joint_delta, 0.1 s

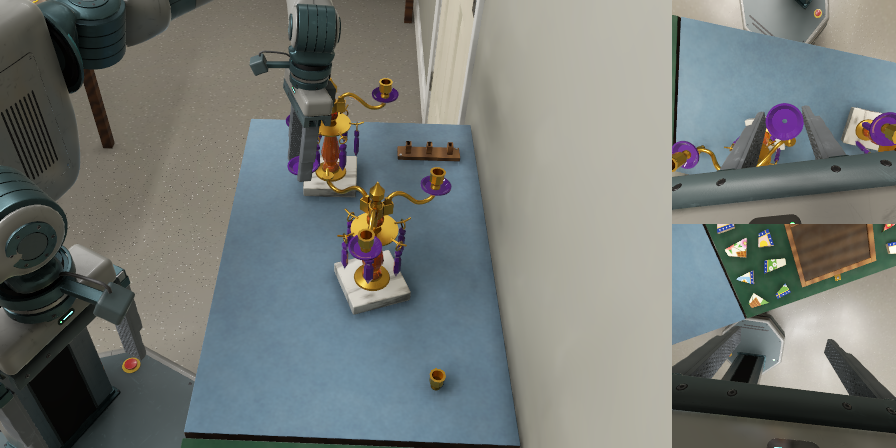R joints 110 47 -87 122 -69 97 -103, 478 -211 1180, 0 0 -100, 0 -100 0, 128. L joints 75 84 -74 137 97 -87 -79, 364 377 1019, -6 -14 -99, -74 67 -5, 55. Torso joints 763. Base. Camera 893 -414 1821, -35 61 -71, 87 50 0

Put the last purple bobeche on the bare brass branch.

R500500500499500500499500 L508508512437517480436492 B500500500
